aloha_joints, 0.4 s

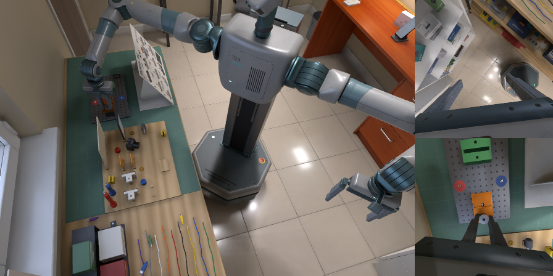R joints 66 94 -87 107 -95 69 164, 388 -627 844, 0 0 -100, -50 87 0, 27. L joints 145 84 -130 114 101 -102 29, 433 532 1089, 0 0 -100, 0 -100 0, 128. Torso joints 712. Base. Camera 930 214 1928, -49 -23 -84, -48 87 5
[2.533, 1.463, -2.265, 1.982, 1.762, -1.776, 0.505, 1.00, 1.147, 1.636, -1.523, 1.860, -1.656, 1.206, 2.861, 0.21, 0.712, 0.000, 0.000, 0.000]

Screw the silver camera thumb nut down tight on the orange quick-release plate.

[2.532, 1.463, -2.265, 1.981, 1.762, -1.776, 0.505, 1.00, 1.145, 1.634, -1.522, 1.859, -1.656, 1.205, 2.897, 0.00, 0.712, 0.000, 0.000, 0.000]
